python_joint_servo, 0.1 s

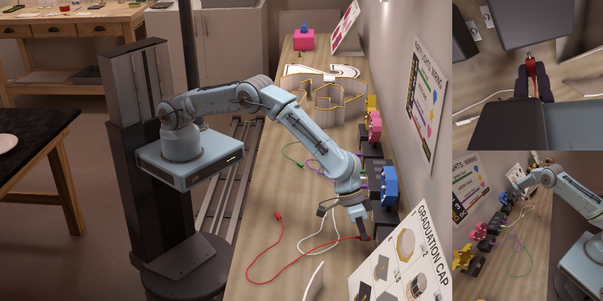R joints -3 63 -1 59 -23 35 -36, 827 4 72, 49 -11 -87, 54 -74 40, 12. Torso joints 493. Base. Camera 1307 -903 888, -65 59 -48, 70 72 -7
arm.servo_j([-0.047, 1.095, -0.019, 1.031, -0.395, 0.605, -0.633])
arm.gripper.move(0.012)
torso.move(0.493)
base.move(0.000, 0.000, 0.000)

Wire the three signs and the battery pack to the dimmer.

arm.servo_j([-0.035, 1.141, -0.015, 0.995, -0.392, 0.591, -0.636])
arm.gripper.move(0.000)
